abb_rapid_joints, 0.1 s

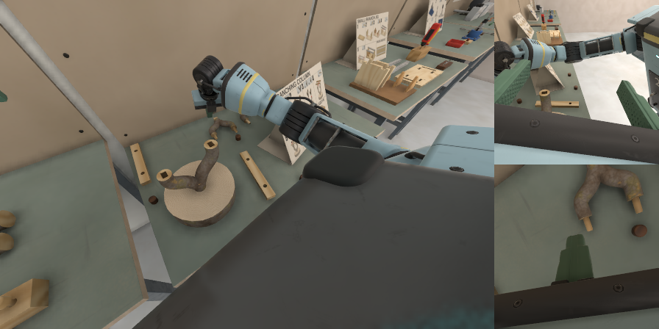R joints 94 29 -48 63 -136 84 43, 723 -322 165, 40 -8 -91, -36 -93 -7, 0. L joints 86 30 -27 100 -51 75 -54, 463 74 454, -27 -96 -7, -94 28 -21, 110. Torso joints 388. Base. Head -41 51. Camera 178 -50 564, 47 -41 -78, -66 -75 0
T_ROB_R: MoveAbsJ [94.3,29.2,-48.4,63.4,-135.9,84.3,43.5], vmax, fine, tool0;
T_ROB_R: g_MoveTo 0.0;
T_ROB_L: MoveAbsJ [85.7,29.9,-26.7,100.3,-51.1,74.7,-53.5], vmax, fine, tool0;
T_ROB_L: g_MoveTo 110.0;
Set_torso [387.6];
Set_base [0.0,0.0,0.0];
Set_head [-41.3,51.2];

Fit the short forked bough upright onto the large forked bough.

T_ROB_R: MoveAbsJ [93.5,29.5,-48.9,63.6,-137.0,82.0,43.0], vmax, fine, tool0;
T_ROB_R: g_MoveTo 33.0;
